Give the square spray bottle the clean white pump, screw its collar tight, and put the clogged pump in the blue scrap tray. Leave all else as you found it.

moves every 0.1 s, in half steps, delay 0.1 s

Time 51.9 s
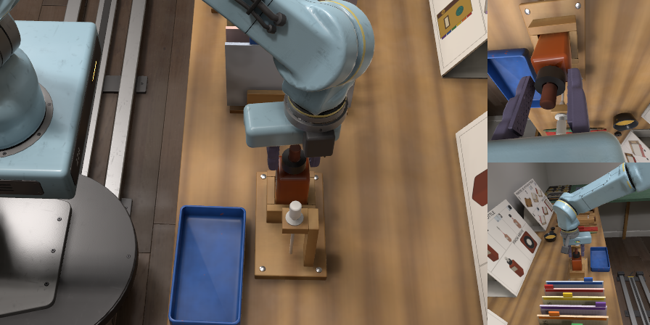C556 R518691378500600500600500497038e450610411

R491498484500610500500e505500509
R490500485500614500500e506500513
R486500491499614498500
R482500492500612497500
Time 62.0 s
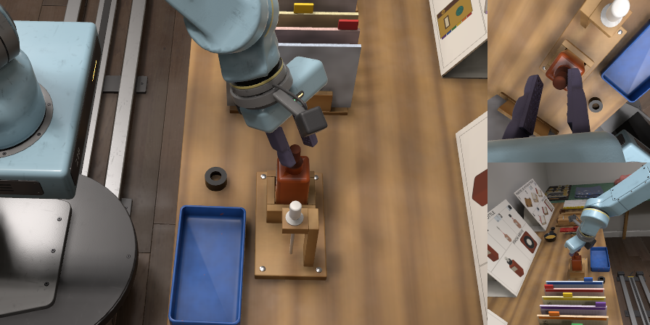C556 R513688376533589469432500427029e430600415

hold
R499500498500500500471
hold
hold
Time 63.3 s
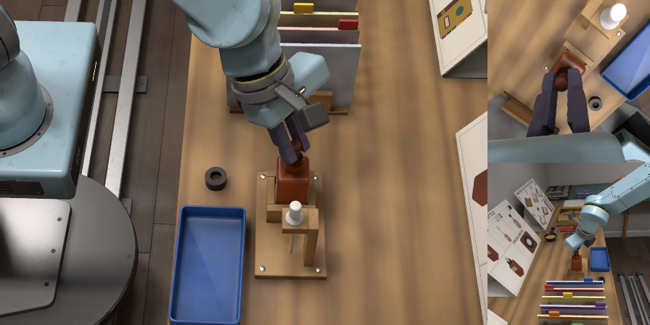C556 R512683376533589469432500427012e428600416

R500402500
R497402500502504499500
R490410495507522496500
R482420489512542492500
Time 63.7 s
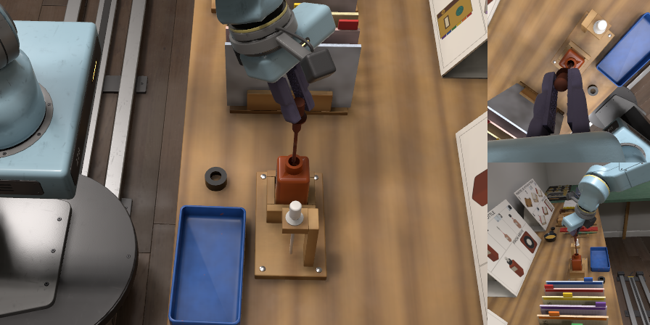C556 R512663376533589469431501428012e422598420

R473456484518566487500
R464492481524586482500
R463508479524596479500
R464510481520596480500
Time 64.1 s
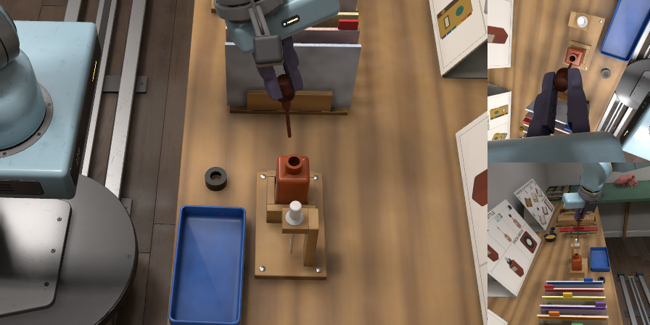C556 R507653373527591467406516469012e420597423

R464510481517596480500
R464510481516596478500
R466510479513598478500
R466510479510598478500
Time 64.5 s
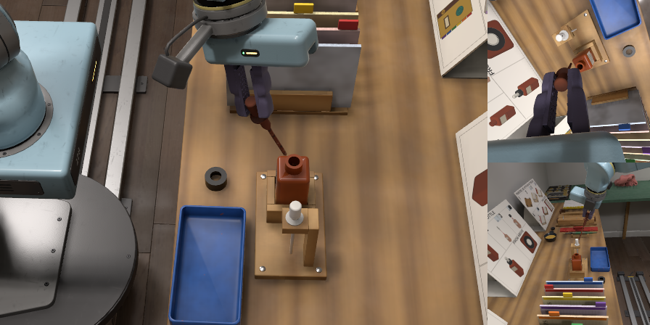C556 R499655368516592464414531542012e420597423

R469512479506596476500
R472514480503594476500
R476520481502592475500
R481528485500590473500
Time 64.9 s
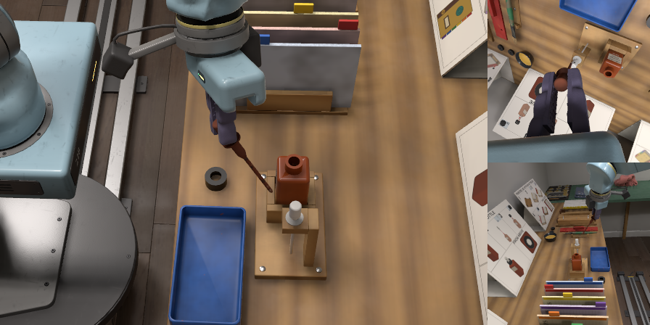C556 R492658364505592462471538588012e420597423

R485536486499586472500e519502507
R492546488498586470500e527504513
R496556493497588466500e534506515
R499564493497586466500e539508517
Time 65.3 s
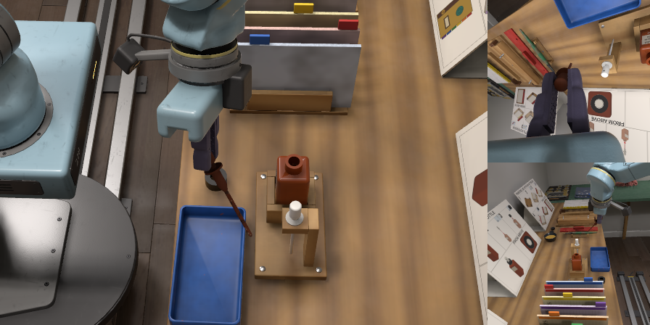C556 R488665361499592461539536585012e424598423

R502568496497582466500e547510520
R502572496497582463500e554514522
R502572496497582463500
R500568494497578466500
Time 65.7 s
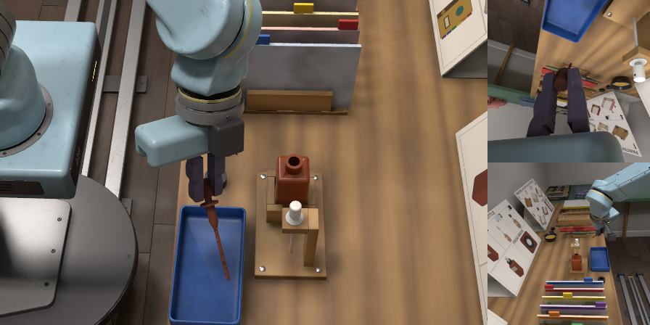C556 R489681359498592461589520541012e434600428

R500554497499562474500
R499532498500540484500
R500514500501518492500
R500504500500504497500
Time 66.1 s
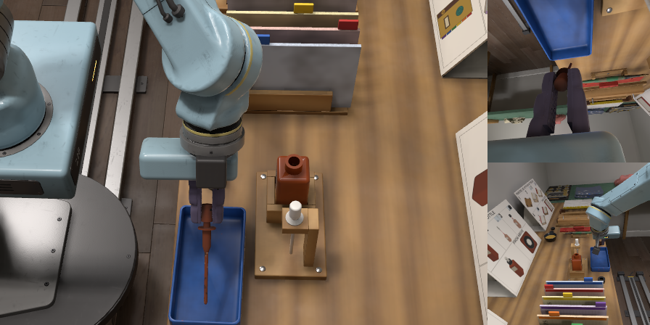C556 R489692359497592460600501495012e443603429

hold
R500500500
R501502502
R499508508500498500500
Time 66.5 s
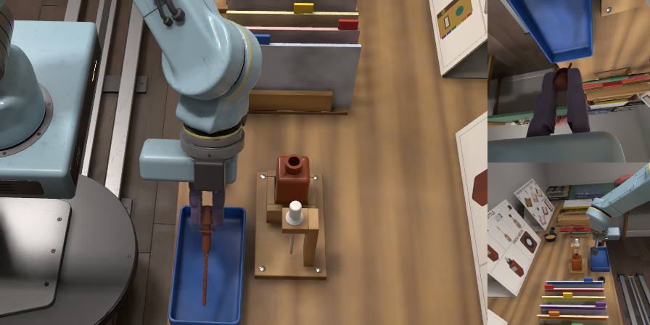C556 R489693359497592461600500493012e443603429

R500520516500496500500
R501538513
R501552507
R502548511
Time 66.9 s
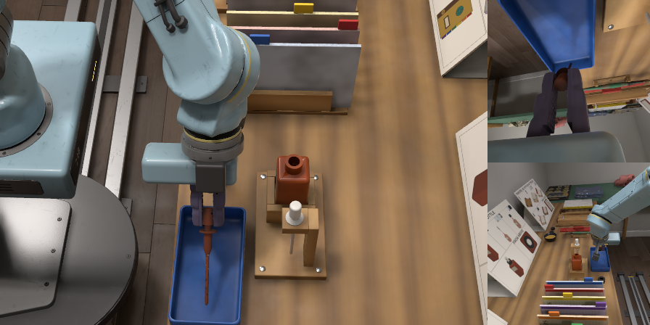C556 R489699361498592460600500495012e445604430

R501538520
R501534523
R501538523504500499500
R500536518
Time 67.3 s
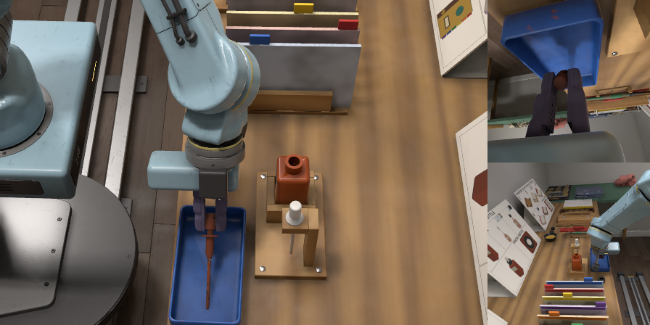C556 R489707365498591459600500495012e450607432

R501534513
R501532510
R499528508503500500510
R500516506503500500509
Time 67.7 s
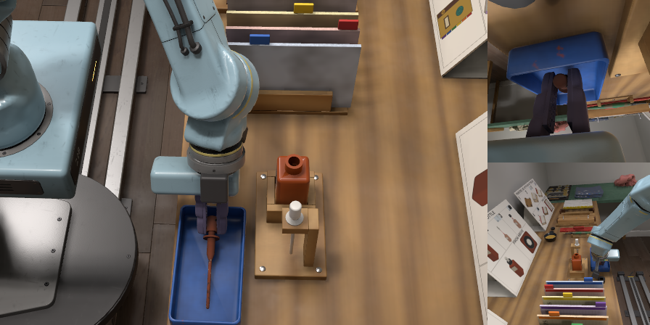C556 R489714367498591459600500495012e454609432

R500506503
hold
hold
hold
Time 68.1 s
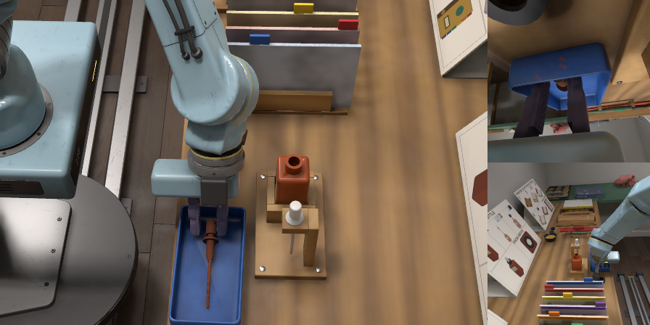C556 R489715368498592460600500495021e455610432

R502482499501496502500
R504462499501488504500
R506444500502460514500
R510436502501430526500
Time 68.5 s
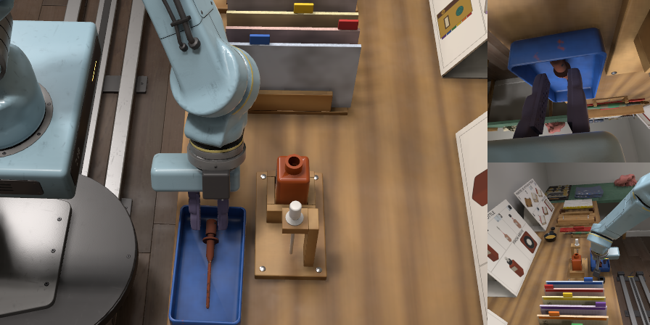C556 R490709368499592461600503503021e452608432

R510442499501416528500
R510452499501412528503
R507458499498412528500
R506462498497414527500
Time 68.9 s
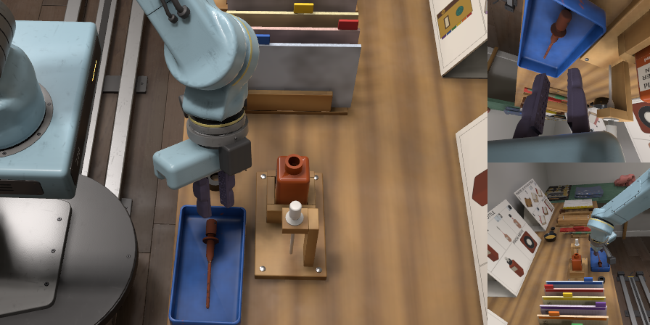C556 R492697368504593462576521561024e440602428

R506462498495414525500
R506464498494418524500
R504462499493420525500
R505464496491420524500
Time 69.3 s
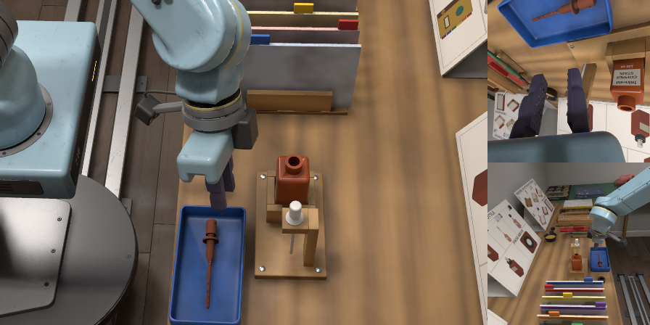C556 R493689367511592464519534592024e432599425

R505464493490420522500
R505466493488420523500
R508470493488420523500
R512478492487420525500
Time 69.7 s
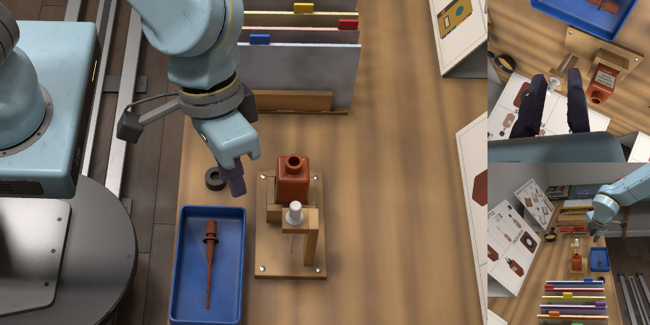C556 R494681366517592464457539581024e426598424

R515484490484418524503
R518492487483416523503
R519500486483414523500
R524506485480412523500
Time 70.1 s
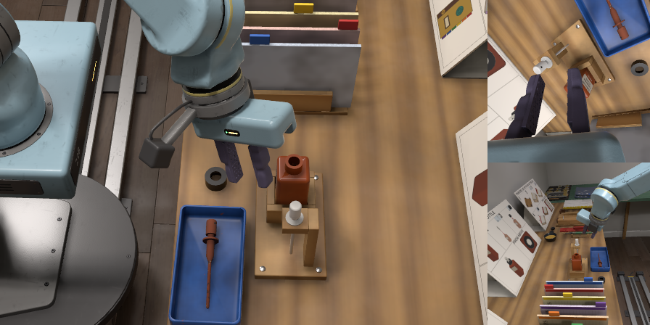C556 R498678364523591466412534534027e425598422

R528510483477412523500
R529510485476412524500
R531510484473410524500
R529510485474414522500
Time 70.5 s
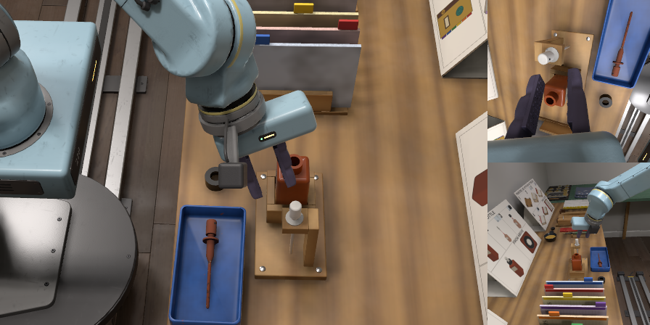C556 R504680360529590467408517466027e428599418

R524508487479432518500
R515504492485456510500
R507500496493478504500
hold
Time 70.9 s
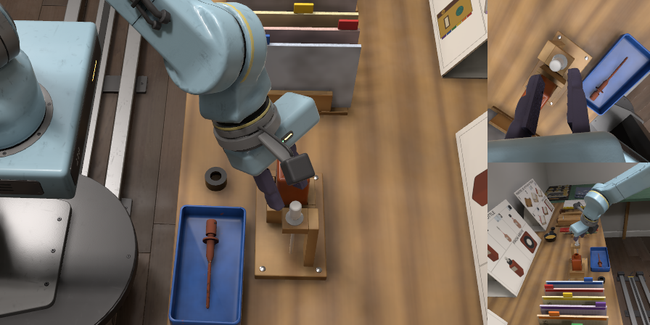C556 R508681358533589468431500428027e430601413

hold
hold
R507516496
R514530495e514510477
R517534496
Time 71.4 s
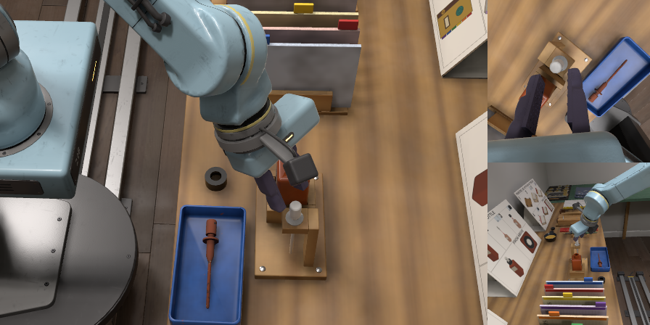C556 R509683358534589469432500427027e430601412

R513524497
R511514501
hold
R500500500
